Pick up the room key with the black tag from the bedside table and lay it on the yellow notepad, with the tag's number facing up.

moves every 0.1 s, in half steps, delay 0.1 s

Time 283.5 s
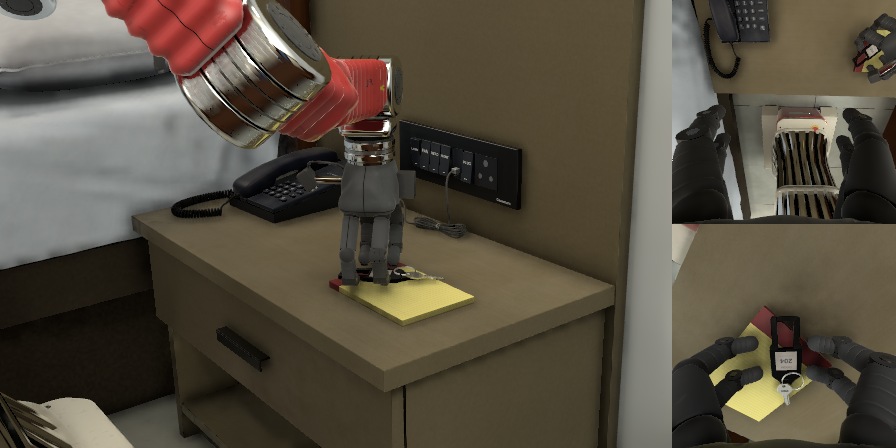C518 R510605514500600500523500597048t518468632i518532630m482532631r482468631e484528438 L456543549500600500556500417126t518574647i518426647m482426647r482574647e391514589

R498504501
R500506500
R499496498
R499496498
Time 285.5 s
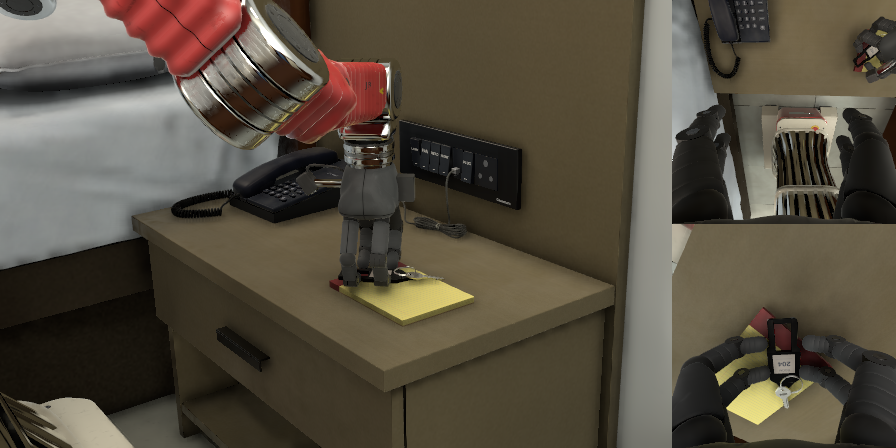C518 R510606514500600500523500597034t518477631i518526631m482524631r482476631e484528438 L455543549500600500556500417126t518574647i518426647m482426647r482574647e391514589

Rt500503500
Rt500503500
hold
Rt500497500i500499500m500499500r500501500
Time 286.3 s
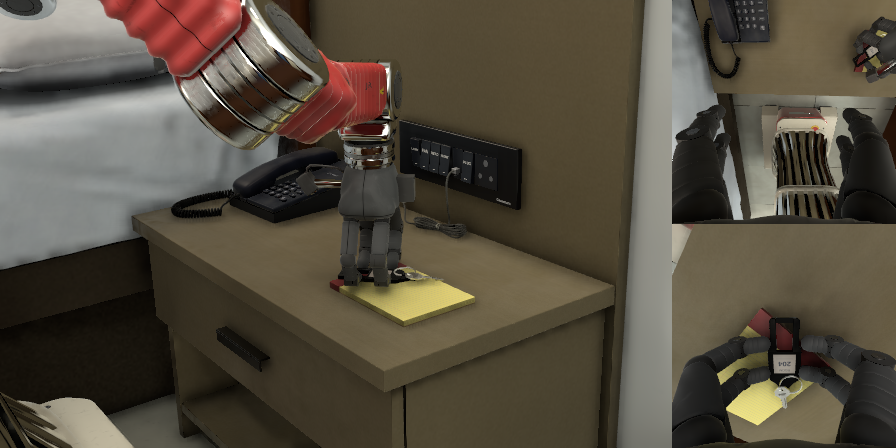C518 R510606514500600500523500597026t518480630i518522629m482523630r482477630e484528438 L456543549500600500556500417126t518574647i518426647m482426647r482574647e391514589

Rt500503499i500497499m500491497r500508497
Ri500496499r500509497
Rt500504498i500495498m500489496r500510496
Ri500494498m500489495r500511496
Rt500505497i500493497m500488494r500511495
R500494500
R500486500
R500476500t500504498i500495498m500489495r500510496
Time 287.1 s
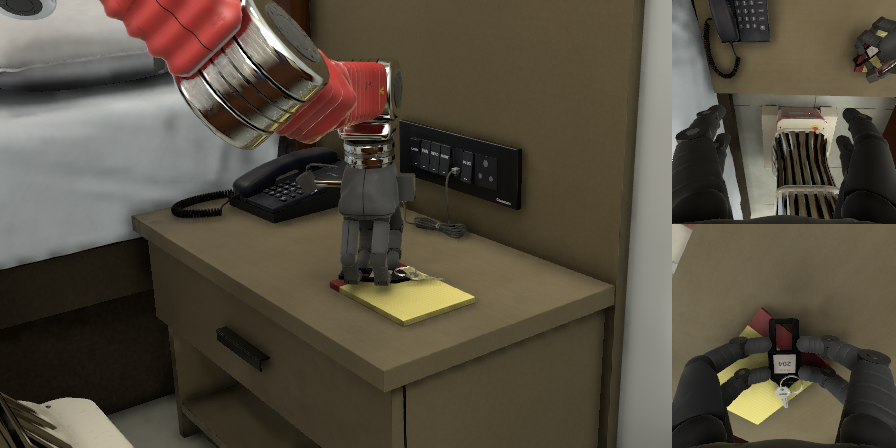C518 R510606514500600500523500597024t518481629i518520629m482523630r482478630e484528438 L456543549500600500556500417126t518574647i518426647m482426647r482574647e391514589

R500470500t500502499i500497499m500491496r500508497
R500468500
R500472500
R499482498
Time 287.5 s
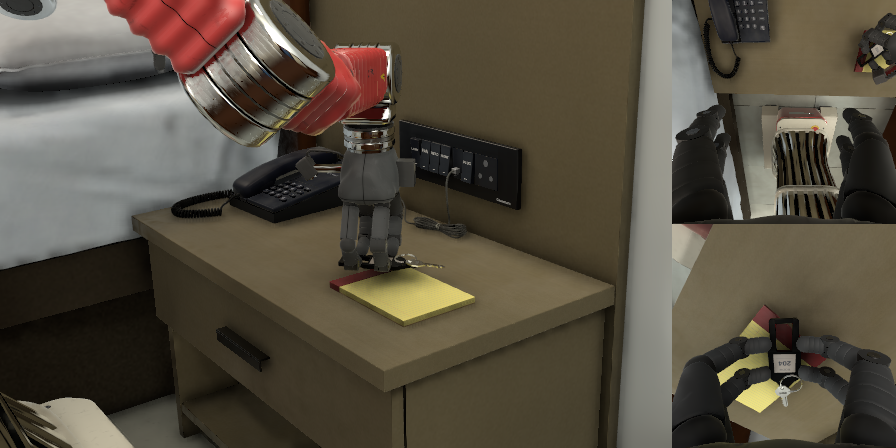C518 R510600514500600500523499597024t518481629i518520629m482523630r482478630e485527437 L456543549500600500556500417126t518574647i518426647m482426647r482574647e391514589

hold
hold
hold
R500492496500502500500
R504490490500506500500
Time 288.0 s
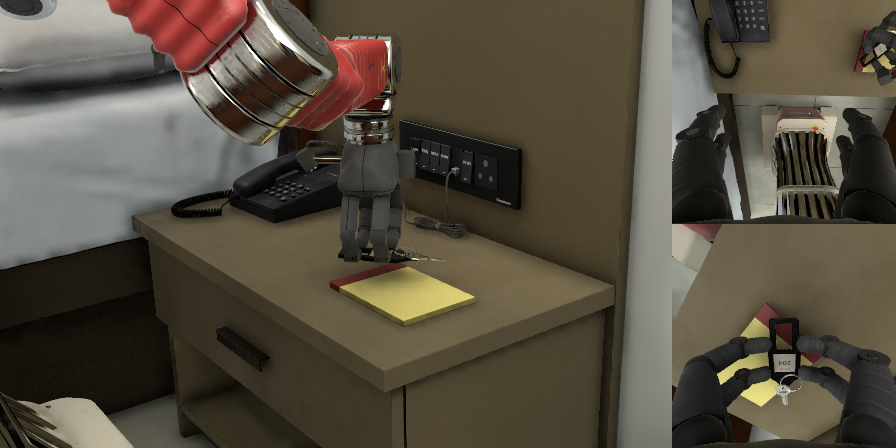C518 R510598514500600500523500597024t518481629i518520629m482523630r482478630e486526436 L456543549500600500556500417126t518574647i518426647m482426647r482574647e391514589

R513494475500510500500
R520500464500512500500
R519510466500514500500
R512516478500514500500
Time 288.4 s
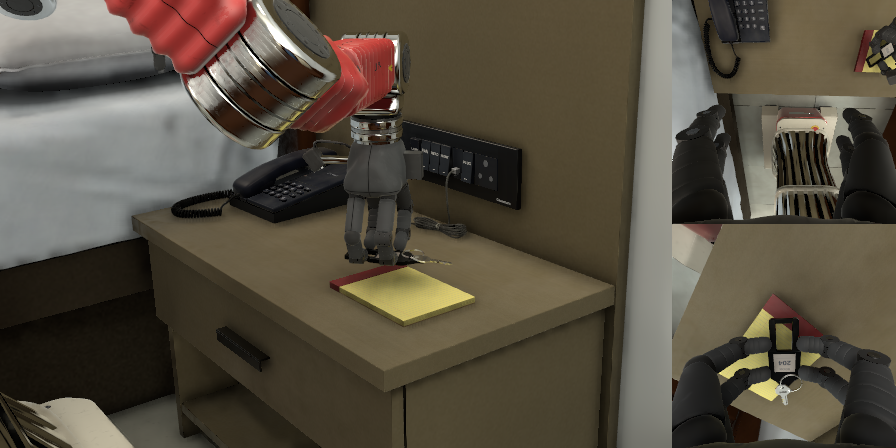C518 R513598509500600500529500596024t518481629i518520629m482523630r482478630e486526432 L456543549500600500556500417126t518574647i518426647m482426647r482574647e391514589

R506516489500512500500
R502510495500508500500
hold
hold
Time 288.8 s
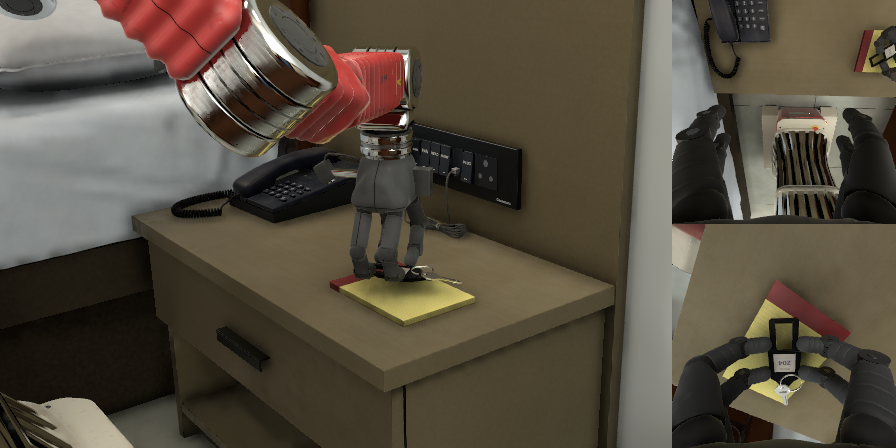C518 R515601506500600500537500593024t518481629i518520629m482523630r482478630e486527431 L456543549500600500556500417126t518574647i518426647m482426647r482574647e391514589

hold
R500504500
R500510500
R497512499
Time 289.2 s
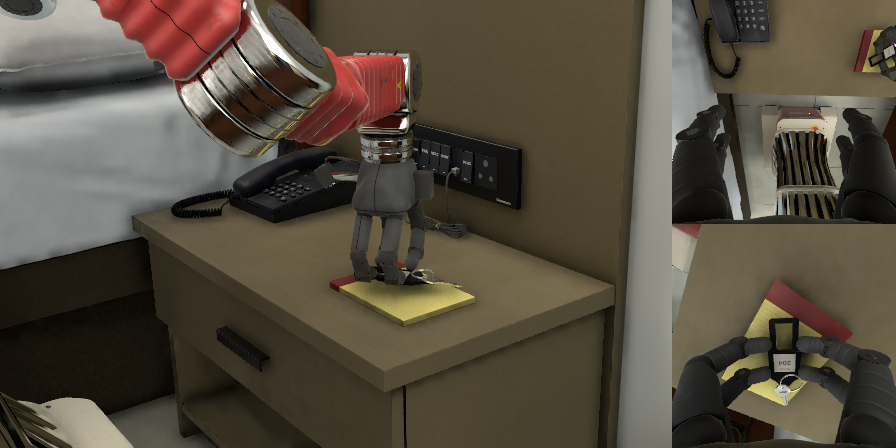C518 R515603506500600500538500593024t518481629i518520629m482523630r482478630e485528431 L456543549500600500556500417126t518574647i518426647m482426647r482574647e391514589

R498512501
R500510500
R500504500
Rt500503499r500509496
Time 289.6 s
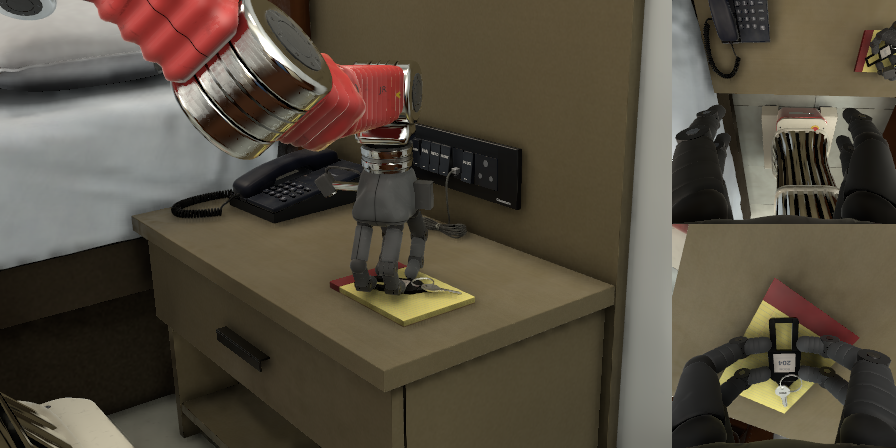C518 R515605506500600500537500593023t518481629i518520629m482523630r482477630e485528432 L455543549500600500556500417126t518574647i518426647m482426647r482574647e391514589

Ri500496499m500489496r500510496
Rt500504498i500495498m500488495r500511495
Rt500505498i500494498m500487494r500512495
Rt500504498i500496498m500490496r500509496
Rt500501500i500498500m500497499r500503499
Rt500499500i500501500m500501500r500499500
R497498499
Rt500498500i500502500r500499500
Ri500502500m500502500r500498500
R500494500t500497500i500504500m500504500r500496500
R500484500t500492501i500507501m500507501r500493501
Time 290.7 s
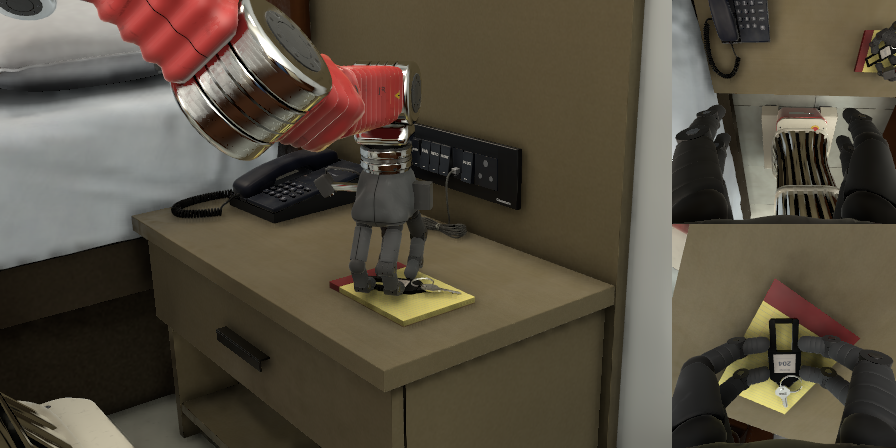C518 R514605506500600500537500593028t518478629i518523629m482525630r482475630e485528432 L456543549500600500556500417126t518574647i518426647m482426647r482574647e391514589

R500474500t500497501i500502501m500501501r500499501
R499466498t500496501i500504501m500503501r500497501
R499458498t500494501i500506501m500505503r500495502
R496442495t500491505i500509505m500509507r500491506
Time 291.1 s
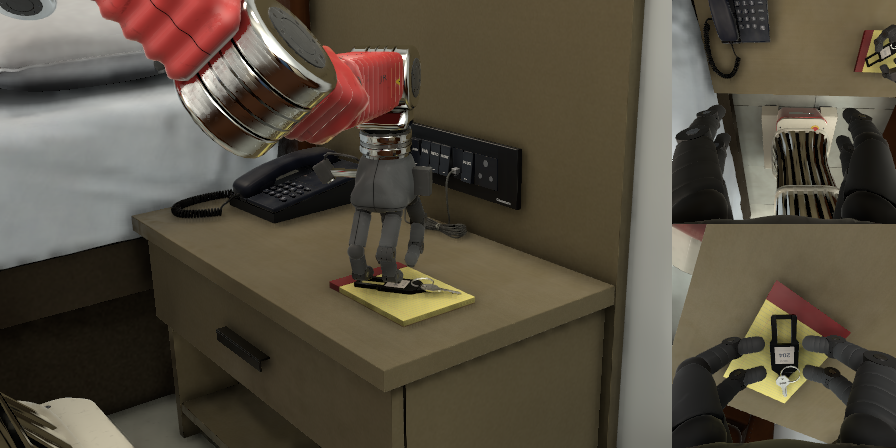C518 R514600506500600500537500593037t518473631i518527630m482529631r482472631e485528430 L456543549500600500556500417126t518574647i518426647m482426647r482574647e391514589

R491428493t500489510i500510510m500511511r500491510
R483422490t500491511i500510512m500509511r500490511
R479424487i500506508m500504506r500495506
R476432484t500497503m500500501e514486477
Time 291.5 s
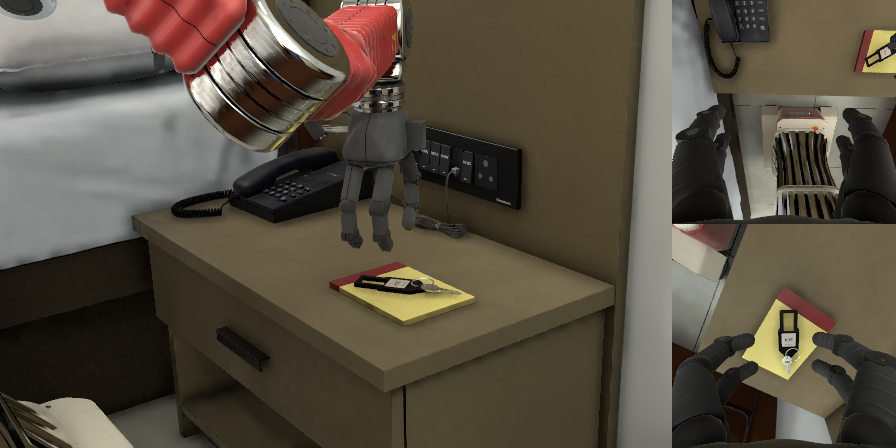C518 R512585504500600501537499593063t518460641i518540641m482541643r482459642e488525426 L456543549500600500556500417126t518574647i518426647m482426647r482574647e391514589

R476446484t500496501m500499499
R481462486t500499500
R488476492t500501499
R494488496
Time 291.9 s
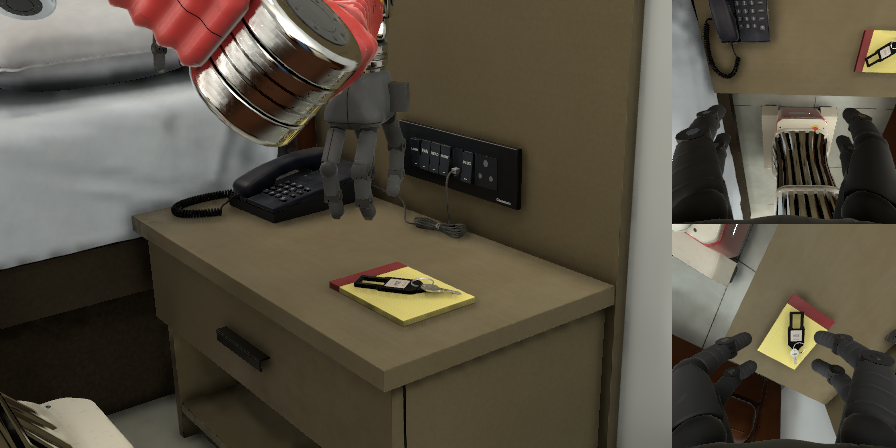C518 R508575502500600500537499593067t518458643i518541643m482541643r482459642e490523422 L456543549500600500556500417126t518574647i518426647m482426647r482574647e391514589

hold
R497498499
hold
hold
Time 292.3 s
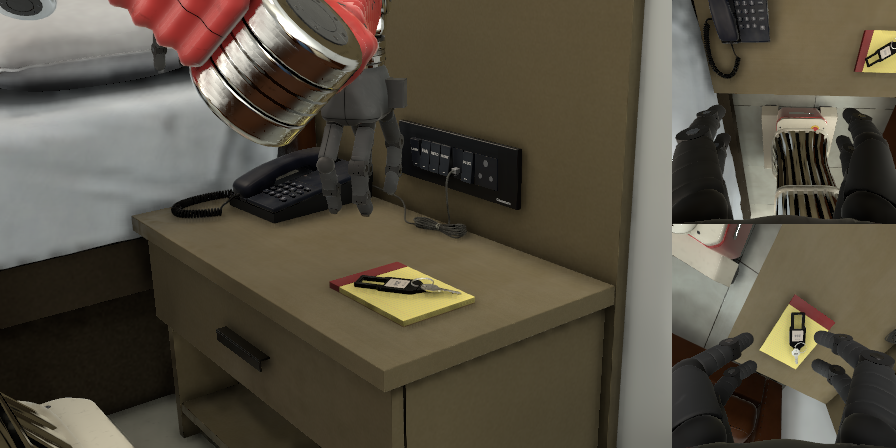C518 R507575501500600500537500593065t518459642i518541643m482541642r482459642e490523421 L456543549500600500556500417126t518574647i518426647m482426647r482574647e391514589

hold
hold
hold
hold
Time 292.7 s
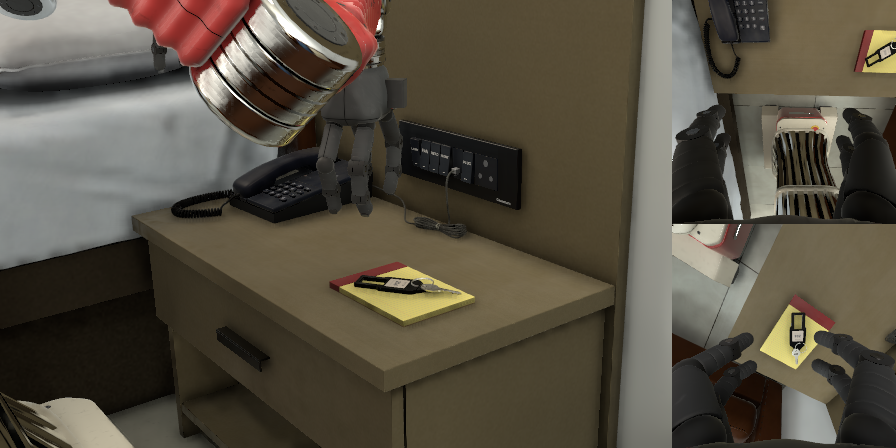C518 R507575501500600500537500593065t518459642i518541643m482541642r482459642e490523421 L456543549500600500556500417126t518574647i518426647m482426647r482574647e391514589

done
